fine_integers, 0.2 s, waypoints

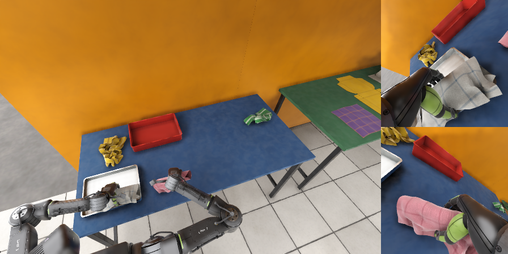R 405 -361 894, 1 1 -100, 97 -25 1, 40, tips 16 12 124, 21 75 126, 4 58 126, -12 64 121, -28 67 109. L 425 -33 878, 0 -1 -100, -99 11 0, 80, tips 16 3 124, 21 -93 125, 3 -92 125, -13 -90 121, -28 -89 109. Base. Camera -94 -324 1909, 64 -20 -74, -31 -95 -2
40476,-36092,89435,-24844,-19202,-177,3952,1579,1194,12423,2056,7457,12579,383,5837,12550,-1227,6436,12084,-2771,6733,10891,42469,-3266,87797,20883,-23439,94,8046,1640,283,12437,2068,-9312,12547,330,-9214,12523,-1252,-9032,12135,-2767,-8896,10932,0,0,0

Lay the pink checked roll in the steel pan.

40459,-36114,89513,-24838,-19196,-192,2460,1666,3619,12023,2015,5856,12262,408,5092,12259,-1227,6352,12082,-2764,6667,10891,42461,-3284,87883,20877,-23436,103,6573,1549,-2212,12489,2023,-8107,12623,374,-8356,12439,-1215,-8663,12143,-2758,-8896,10944,-1,406,-19
